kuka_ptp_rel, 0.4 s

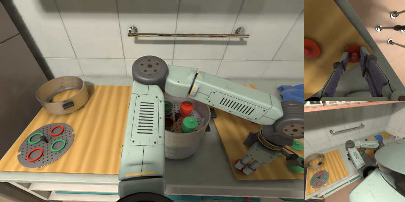R joints 1 103 90 121 78 83 15, 416 -366 45, 0 0 -100, -69 72 0, 27. Torso joints 606. Base. Camera 238 -10 560, 72 -9 -69, -12 -99 0

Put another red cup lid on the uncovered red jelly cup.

PTP_REL {A1 -0.01, A2 -0.10, A3 0.22, A4 0.02, A5 0.20, A6 -0.14, A7 0.01}
GRIP(7.8)
